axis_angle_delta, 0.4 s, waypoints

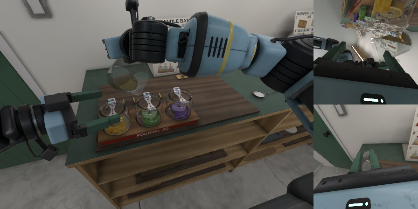R 671 -17 259, 90 33 -27, 34 -94 0, 22. L 488 38 173, 36 -90 -25, 93 37 0, 108. Base. Head -16 42. Camera 211 -23 405, 71 -20 -68, -28 -96 0

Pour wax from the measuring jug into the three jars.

right position: 0.0 0.0 0.1; gripper: 0.0
left position: 0.0 0.0 0.0
head: 0.2 -0.1
